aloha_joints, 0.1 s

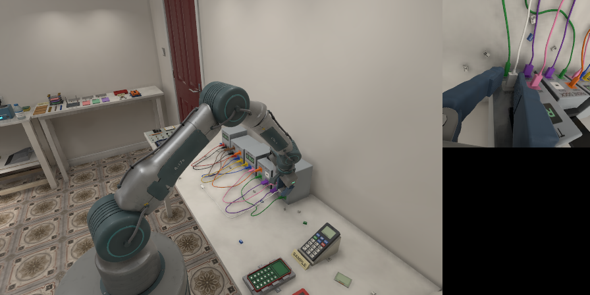R joints -6 49 88 33 33 -14, 690 145 80, 19 31 -93, 6 94 33, 24. Torso joints 223. Base. Camera 45 -533 776, 41 78 -47, 87 -49 -5
[-0.109, 0.864, 1.541, 0.568, 0.575, -0.249, 0.27, 0.223, 0.000, 0.000, 0.000]

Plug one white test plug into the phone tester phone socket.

[-0.113, 0.830, 1.594, 0.595, 0.528, -0.274, 0.32, 0.223, 0.000, 0.000, 0.000]
